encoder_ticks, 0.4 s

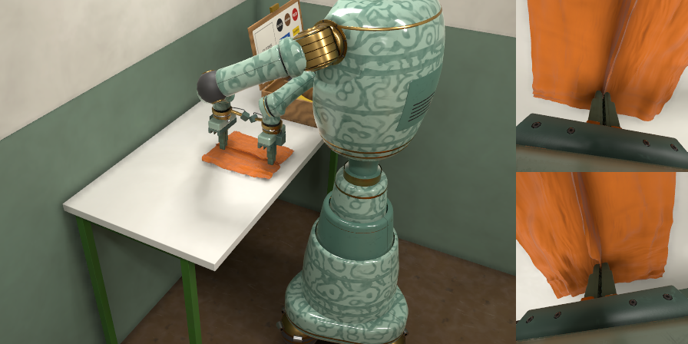R joints 49 -19 -99 64 77 -94 106, 260 166 14, 0 0 -100, 23 -97 0, 2. L joints 65 35 -99 81 88 -72 -93, 451 211 13, 1 0 -100, -23 97 -1, 2. Torso joints 421. Base. Camera -809 1352 1075, 57 -59 -57, -72 -69 0
2604,1832,916,2774,2929,974,3251,2,2786,2445,918,2971,3050,1224,993,2,421,0,0,2048

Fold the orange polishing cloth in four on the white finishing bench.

2620,1842,925,2819,2953,937,3286,4,2804,2464,919,3009,3062,1201,1018,0,421,0,0,2048
